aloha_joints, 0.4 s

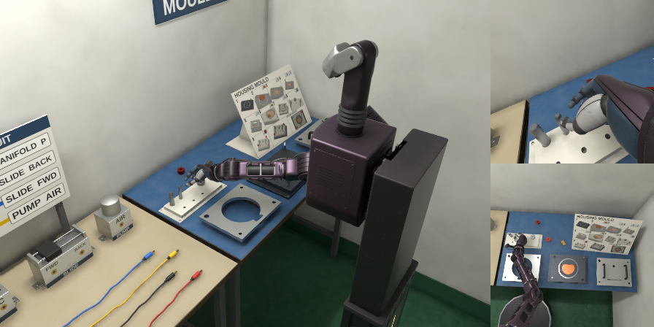R joints 33 14 -44 70 -11 -35 117, 652 -32 93, 52 63 -57, 77 -64 0, 9, tips 13 24 104, 13 55 105, 5 37 62, -8 33 56, -18 33 50. Torso joints 772. Base. Camera -301 880 1070, 50 -66 -57, -80 -60 0
[0.584, 0.243, -0.771, 1.218, -0.185, -0.609, 2.035, 0.11, 0.013, 0.024, 0.104, 0.013, 0.055, 0.105, 0.005, 0.037, 0.062, -0.008, 0.033, 0.056, -0.018, 0.033, 0.050, 0.772, 0.000, 0.000, 0.000]

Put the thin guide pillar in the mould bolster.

[0.585, 0.230, -0.766, 1.191, -0.199, -0.594, 2.040, 0.20, 0.013, 0.019, 0.104, 0.013, 0.060, 0.105, 0.005, 0.037, 0.062, -0.008, 0.033, 0.056, -0.018, 0.033, 0.050, 0.772, 0.000, 0.000, 0.000]
